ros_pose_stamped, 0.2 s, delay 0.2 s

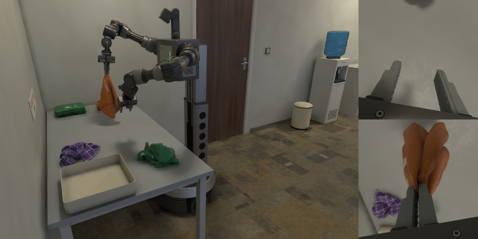R 534 -158 1161, 15 14 -98, -97 -17 -17, 4. L 507 190 977, 2 -63 -78, -100 -2 -1, 49. Base. Camera 840 1628 1454, -41 -84 -36, -89 45 -2
right_pose: {position: {x: 0.5336, y: -0.1582, z: 1.1609}, orientation: {x: -0.766, y: 0.634, z: -0.010, w: 0.103}}
right_gripper: {position: 0.0045}
left_pose: {position: {x: 0.5068, y: 0.1900, z: 0.9773}, orientation: {x: 0.672, y: -0.663, z: 0.241, w: 0.228}}
left_gripper: {position: 0.0492}
base: {forward: 0.0000, left: 0.0000, turn_left: 0.000}

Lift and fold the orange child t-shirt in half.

right_pose: {position: {x: 0.5236, y: -0.0929, z: 1.1633}, orientation: {x: -0.746, y: 0.657, z: 0.007, w: 0.109}}
right_gripper: {position: 0.0013}
left_pose: {position: {x: 0.5031, y: 0.1919, z: 0.9868}, orientation: {x: 0.662, y: -0.651, z: 0.269, w: 0.255}}
base: {forward: -0.0001, left: 0.0000, turn_left: 0.000}
